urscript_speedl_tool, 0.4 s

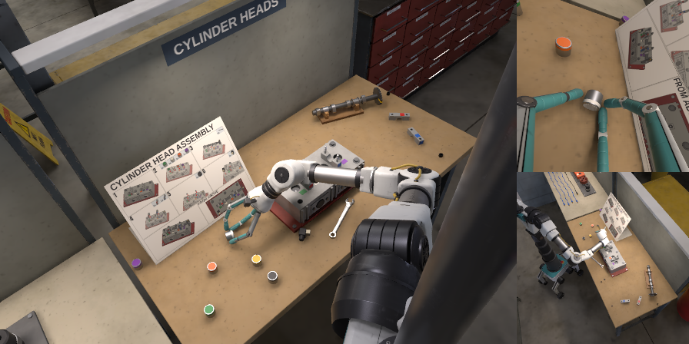R -206 1093 727, -69 71 -16, -22 0 97, 28, tips 0 -45 200, 7 4 200, -8 4 199. Base. Camera 1952, -8 75 66, 99 10 0

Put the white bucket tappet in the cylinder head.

speedl(in_tool([0.000, 0.000, 0.000, 0.00, 0.00, 0.00]), a=5)
rq_move(221)
set_thumb([0.000, 0.020, 0.000])
set_index([0.000, 0.000, 0.000])
set_middle([0.000, 0.000, 0.000])
set_base([0.000, 0.000, 0.000])
